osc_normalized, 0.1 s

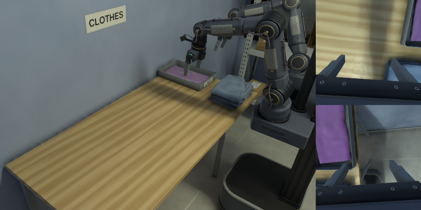R 548 -184 182, 22 12 -97, 2 -99 -12, 96. L 478 289 220, 14 -1 -99, -2 -100 0, 108. Base. Camera -134 1447 842, 48 -68 -55, -80 -59 3

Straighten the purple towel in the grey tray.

[-0.066, -0.068, 0.037, -0.028, 0.023, -0.006, -0.86, 0.000, 0.000, 0.000, 0.000, 0.000, 0.000, -0.96, 0.000, 0.000, 0.000]
